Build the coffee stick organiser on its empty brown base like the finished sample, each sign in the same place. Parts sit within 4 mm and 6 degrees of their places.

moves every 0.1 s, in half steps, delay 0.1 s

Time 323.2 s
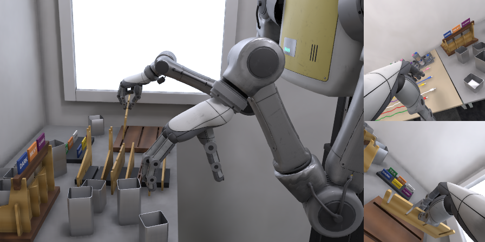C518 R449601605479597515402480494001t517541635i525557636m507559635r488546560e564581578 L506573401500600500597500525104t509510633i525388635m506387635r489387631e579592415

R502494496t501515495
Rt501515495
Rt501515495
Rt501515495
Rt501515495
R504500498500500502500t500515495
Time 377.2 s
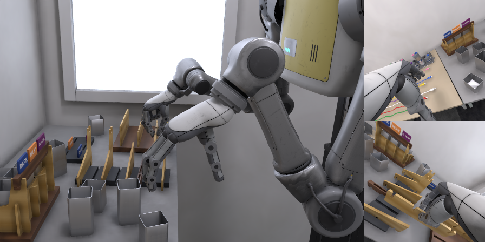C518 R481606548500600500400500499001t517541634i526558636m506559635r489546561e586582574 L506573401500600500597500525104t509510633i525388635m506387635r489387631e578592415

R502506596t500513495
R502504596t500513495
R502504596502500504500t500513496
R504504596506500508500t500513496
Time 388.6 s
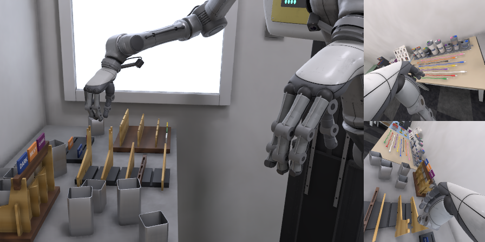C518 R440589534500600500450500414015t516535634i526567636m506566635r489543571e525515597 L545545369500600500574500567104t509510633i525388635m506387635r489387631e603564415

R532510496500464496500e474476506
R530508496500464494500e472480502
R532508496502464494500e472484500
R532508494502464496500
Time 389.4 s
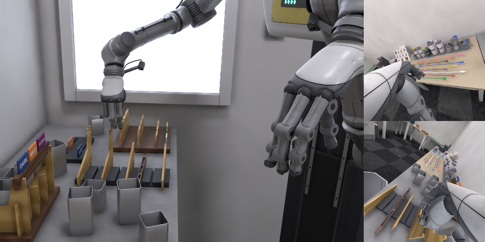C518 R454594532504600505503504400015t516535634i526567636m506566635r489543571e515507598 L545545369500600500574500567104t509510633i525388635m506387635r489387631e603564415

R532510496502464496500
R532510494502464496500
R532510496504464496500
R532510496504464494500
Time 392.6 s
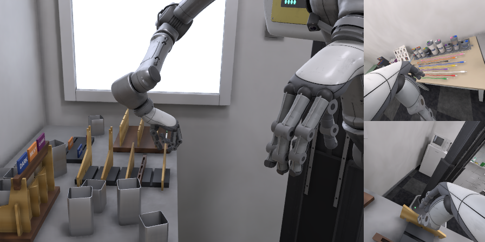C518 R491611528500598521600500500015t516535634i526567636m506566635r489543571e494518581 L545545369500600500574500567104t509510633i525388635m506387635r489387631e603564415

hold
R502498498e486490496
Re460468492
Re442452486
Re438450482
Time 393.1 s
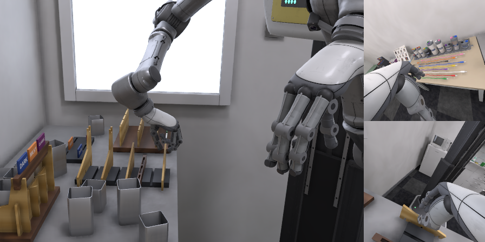C518 R491611528500598521600500501015t516535634i526567636m506566635r489543571e490515580 L545545369500600500574500567104t509510633i525388635m506387635r489387631e603564415

Re442452478
Re446456474
Re450458472
Re454464470
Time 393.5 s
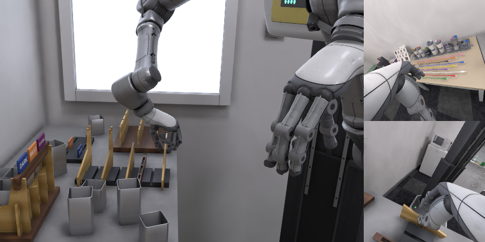C518 R490611528500598521600500501015t516535634i526567636m506566635r489543571e477504576 L545545369500600500574500567104t509510633i525388635m506387635r489387631e603564415

Re466472476
hold
hold
R504498502
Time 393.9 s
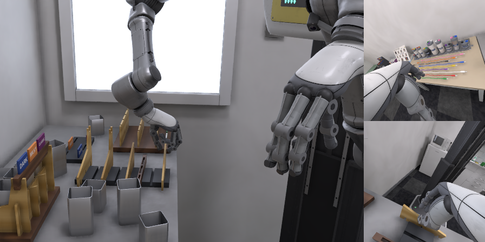C518 R490611528500598521600500500015t516535634i526567636m506566635r489543571e471498571 L545545369500600500574500567104t509510633i525388635m506387635r489387631e603564415

hold
hold
R500510500
R498526500
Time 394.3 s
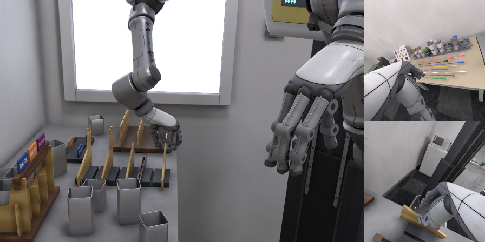C518 R491611528500598520600500500015t516535634i526567636m506566635r489543571e471498571 L545545369500600500574500567104t509510633i525388635m506387635r489387631e603564415

R500534500502498500500
R502534500i500498499
R502526500t500503500i500494499m500496500
R502514500t501504500i500494500m500495500
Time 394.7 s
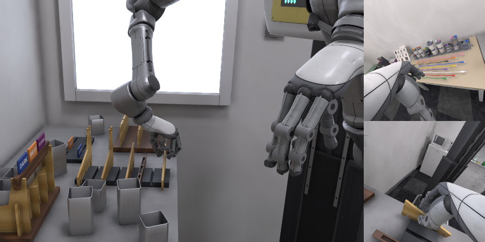C518 R490618528500598521600499501015t516535634i526566636m506566635r489543571e471504569 L545545369500600500574500567104t509510633i525388635m506387635r489387631e603564415

Rm500495500
Rt501503500i500495500m500495500
Rt500503501i500494500m500495500
Rt500501501m500495500
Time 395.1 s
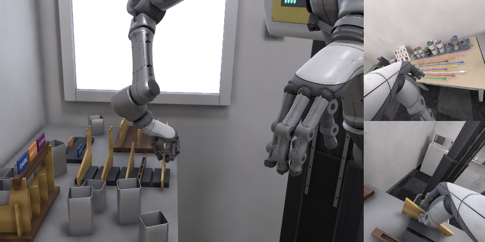C518 R490620528500598521600500501005t517539634i526560636m506560635r489543571e472506569 L545545369500600500574500567104t509510633i525388635m506387635r489387631e603564415

Rt500504499i499498499m500499499
Rt501510496i498497498m500498498r500500498
Rt502516494i498495497m500496497r500500497
Rt501514495m500495497r500500497
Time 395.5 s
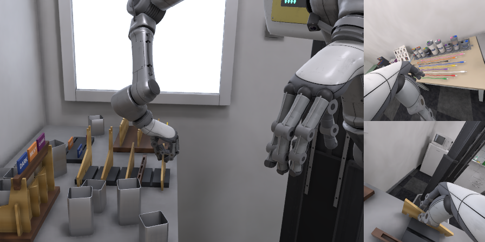C518 R490620528500598521600500501003t517539635i526558636m507558635r489543571e472506569 L545545369500600500574500567104t509510633i525388635m506387635r489387631e603564415

R502490500t501514495i499492497m500493497r500500497
R502478500t501513495r500500497
R500460504t501513495m499493497r500500497
R498442510500496500500t501514495r500501497
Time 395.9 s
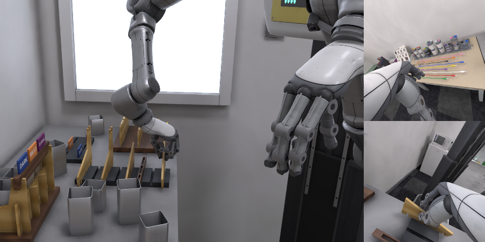C518 R490618528500598521600500501001t517540634i526558635m507558635r489543566e471504569 L545545369500600500574500567104t509510633i525388635m506387635r489387631e603564415

R492430526500484500500t501514496r500501497
R486422546500474500500t501514496r500501497
R480432558500468500500t501514495
R478450564500466500500t501514495r500501498
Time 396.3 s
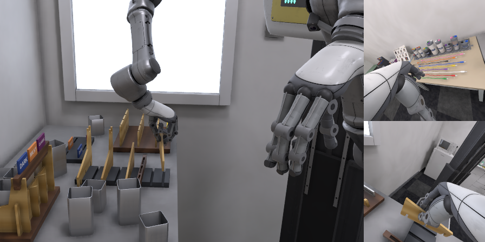C518 R487604534497598521599500512001t517540634i526557635m507558635r489545563e470490574 L545545369500600500574500567104t509510633i525388635m506387635r489387631e603564415

R476464568500464498500t501514495
R476474568502464500500t501514495r500502499
R476482568502462500500t501514495
R476486568502462500500t501514495
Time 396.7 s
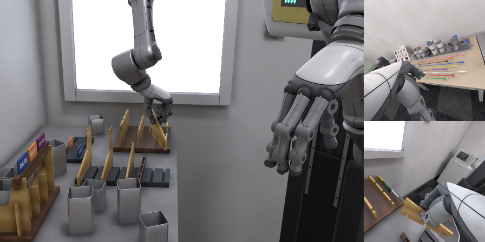C518 R481595549492598519592500539001t517540634i526557635m507558635r489546561e470478577 L545545369500600500574500567104t509510633i525388635m506387635r489387631e603564415

R476488568500464500500t501514495
R478490568500464502500t501514495
R478492568502464502500t501514495
R476492566502464502500t501514495
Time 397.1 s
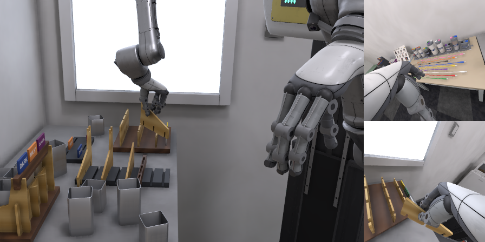C518 R475593564487598516578500563001t517540634i526557635m507558635r489547560e473471580 L545545369500600500574500567104t509510633i525388635m506387635r489387631e603564415

R476490566500464500500t501514495
R476490568500464500500t501514495
R476490570500462502500t501514495
R476492568500462502500t501514495
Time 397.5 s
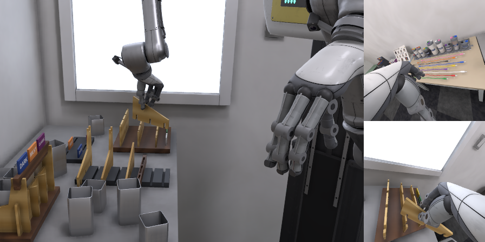C518 R469592579484598512557499582001t517540634i526557635m507558635r489547560e475464582 L545545369500600500574500567104t509510633i525388635m506387635r489387631e603564415

R478492568500464502500t501514495
R478492568500464502500t501514495
R476490568500464500500t501514495
R474490568500464500500t501514495
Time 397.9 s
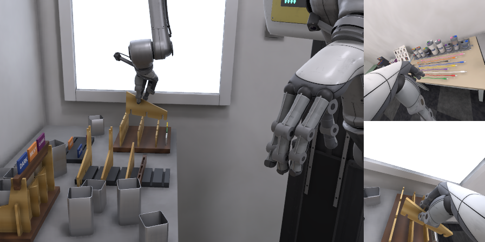C518 R463590594481598507532500595001t517540634i526558635m507558635r489547560e478459584 L545545369500600500574500567104t509510633i525388635m506387635r489387631e603564415

R476492566500466502500t501514495
R480494560500468502500t501514495
R486504548500474502500t501514495
R492518532500482502500t501514495
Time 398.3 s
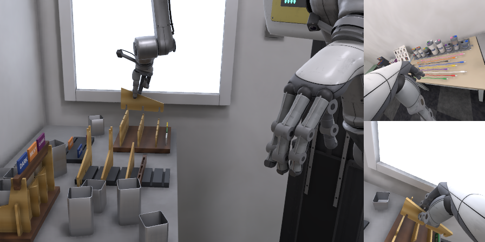C518 R456589608480598501506500600001t517540634i526558635m507558635r489547560e480456585 L545545369500600500574500567104t509510633i525388635m506387635r489387631e603564415

R496518516t501514495
R500506506500498500500t501514495
Rt501514495
Rt501514495
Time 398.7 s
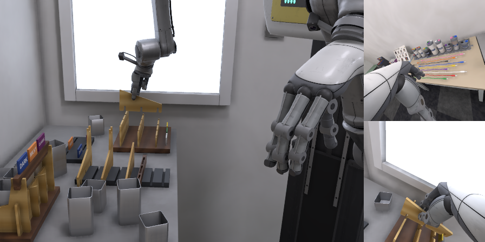C518 R455593612480598499497500600001t517540634i526558635m507558635r489547560e480459586 L545545369500600500574500567104t509510633i525388635m506387635r489387631e603564415

Rt501514495
Rt501514495
R502500500502500500500t501514495
R500506500506504498500t501514495
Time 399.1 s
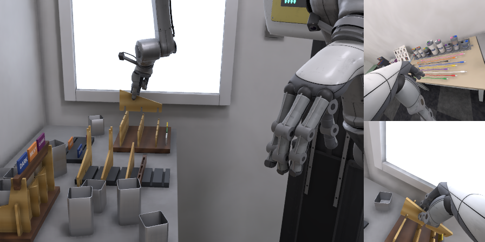C518 R455593612480598500497500600001t517540634i526558635m507558635r489547560e480459586 L545545369500600500574500567104t509510633i525388635m506387635r489387631e603564415

R500512500506506496500t501514495
R502518500t501514495
R502520502t501514495
R504520500t501514495
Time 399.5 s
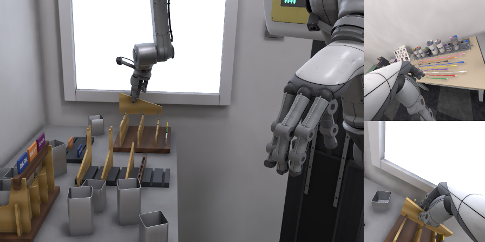C518 R454596612482598503500497600001t517540634i526558635m507558635r489547560e480462587 L545545369500600500574500567104t509510633i525388635m506387635r489387631e603564415

R504520500t501514495
R502522500t501514495
R502524500
R502526500
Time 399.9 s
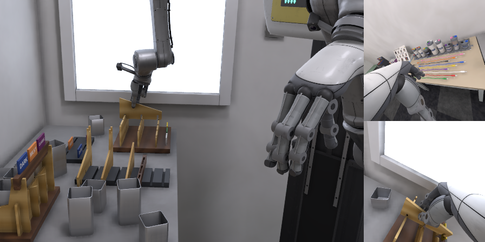C518 R454602612482598503500497600001t517540634i526558635m507558635r489547560e480468587 L545545369500600500574500567104t509510633i525388635m506387635r489387631e603564415

R504528498
R502530500
R502530500
R504530500
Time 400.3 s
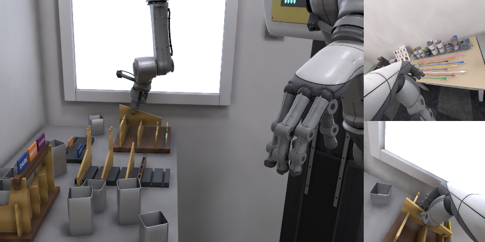C518 R454609612482598503500497600001t517540634i526558635m507558635r489547560e481475588 L545545369500600500574500567104t509510633i525388635m506387635r489387631e603564415

R502528500
R504524500
R504518500
R502512500
